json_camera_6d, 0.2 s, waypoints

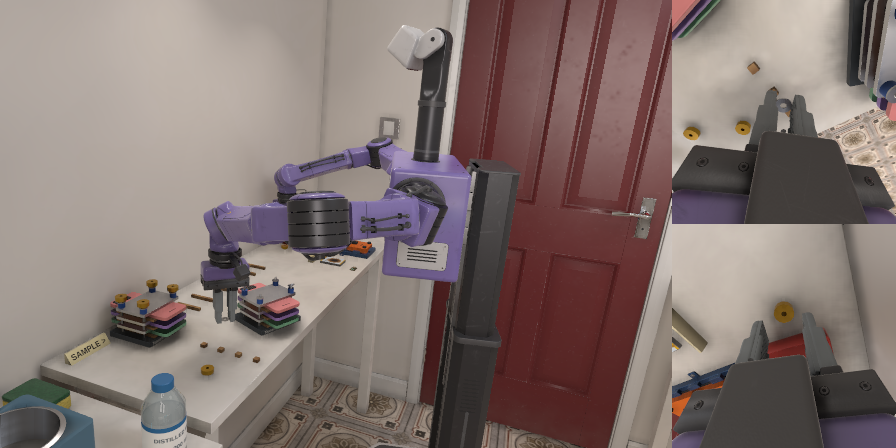R -181 37 1736, -7 96 27, -80 -21 55, 40. L -243 199 1062, -7 96 27, 91 -5 40, 17. Base. Camera 566, 6 -96 -27
{"right": {"position": [-0.181, 0.037, 1.736], "rotation": [-0.590, 0.181, -0.787, -0.804, -0.212, 0.555], "gripper": 0.040}, "left": {"position": [-0.243, 0.199, 1.062], "rotation": [-0.401, -0.274, 0.874, 0.914, -0.051, 0.403], "gripper": 0.017}, "base": [0.000, 0.000, 0.000]}

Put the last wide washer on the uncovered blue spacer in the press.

{"right": {"position": [-0.181, 0.038, 1.737], "rotation": [-0.590, 0.180, -0.787, -0.804, -0.212, 0.555], "gripper": 0.040}, "left": {"position": [-0.232, 0.147, 1.113], "rotation": [-0.399, -0.271, 0.876, 0.915, -0.052, 0.401], "gripper": 0.013}, "base": [0.000, 0.000, 0.000]}
